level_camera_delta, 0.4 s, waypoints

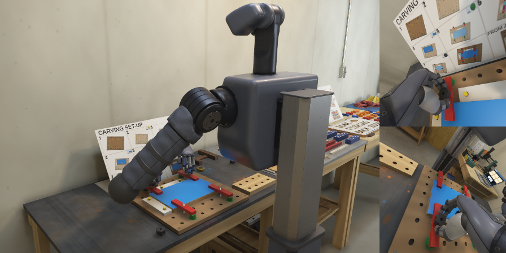R -8 573 1355, 0 100 -1, 40 0 -92, 29, tips 15 24 124, 24 68 126, 6 67 125, -10 40 66, -21 39 59. L -155 573 1224, 0 100 1, 89 0 -46, 26, tips 15 -26 124, 24 -66 125, 6 -67 125, -10 -40 64, -21 -39 58. Base. Camera 628, 0 26 96, 100 0 0

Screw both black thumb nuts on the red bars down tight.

R501501501501565499481t501520494i499489497m500491496r500500495l500500497 L499500500499568500484t500481495i499508498m500509497r500500496l501499496 B500500500
